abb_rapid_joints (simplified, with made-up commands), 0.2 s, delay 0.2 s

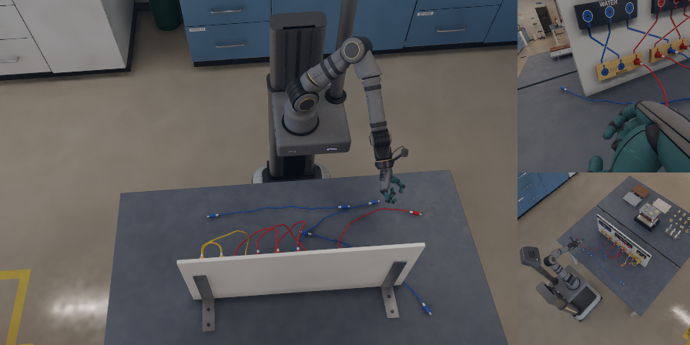R joints -103 39 -63 123 62 -4 60, 453 303 111, 43 65 -63, 73 -66 -18, 14, tips 14 21 90, 14 58 92, 5 36 63. Torso joints 572. Base. Camera 1251 -184 1574, -54 0 -84, 6 100 -3
MoveAbsJ [-103.4,38.9,-63.2,122.9,62.3,-3.6,59.6], v10, fine, tool0;
g_MoveTo 14.2;
Set_thumb [14.0,20.6,90.4];
Set_index [14.4,58.3,91.6];
Set_middle [5.0,36.4,62.7];
Set_torso [572.4];
Set_base [0.0,0.0,0.0];

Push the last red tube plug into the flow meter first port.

MoveAbsJ [-78.1,41.2,-31.3,116.9,32.1,-24.2,65.8], v800, fine, tool0;
Set_thumb [14.7,20.7,90.4];
Set_index [14.3,58.2,91.7];
Set_middle [4.9,36.6,62.2];
Set_base [-0.1,0.0,0.0];
